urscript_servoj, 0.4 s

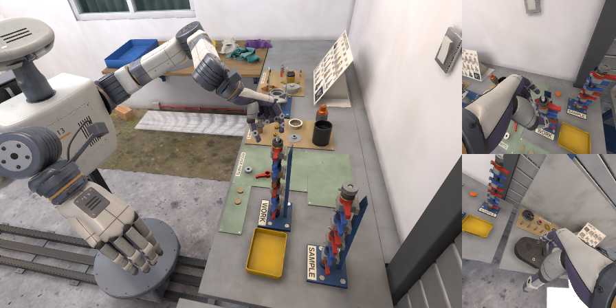R joints 121 47 -96 98 85 -81 51, 589 -211 404, 0 0 -100, 100 0 0, 96, tips 15 -12 123, 21 106 124, 4 106 125, -13 107 122, -28 104 102. L joints 118 38 -105 91 68 -80 119, 686 209 378, 41 -28 -87, -57 -82 0, 38, tips 15 -10 125, 16 -83 126, 6 -43 74, -10 -40 66, -21 -39 60. Torso joints 653. Camera 906 -331 833, -41 62 -67, 87 48 -9
servoj([2.1171, 0.8188, -1.6729, 1.7049, 1.4782, -1.4072, 0.8972]) # right
rq_move(0) # right
set_thumb([0.015, -0.012, 0.123]) # right
set_index([0.021, 0.106, 0.124]) # right
set_middle([0.004, 0.106, 0.125]) # right
set_ring([-0.013, 0.107, 0.122]) # right
set_little([-0.028, 0.104, 0.102]) # right
servoj([2.0651, 0.6676, -1.8272, 1.5886, 1.1801, -1.3880, 2.0703]) # left
rq_move(154) # left
set_thumb([0.015, -0.010, 0.125]) # left
set_index([0.016, -0.083, 0.126]) # left
set_middle([0.006, -0.043, 0.074]) # left
set_ring([-0.010, -0.040, 0.066]) # left
set_little([-0.021, -0.039, 0.060]) # left
set_torso([0.653])

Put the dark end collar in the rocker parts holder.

servoj([2.1183, 0.8187, -1.6719, 1.7041, 1.4798, -1.4084, 0.8965]) # right
servoj([2.0401, 0.6484, -1.8601, 1.5810, 1.1557, -1.3479, 2.1060]) # left
set_thumb([0.015, -0.011, 0.125]) # left
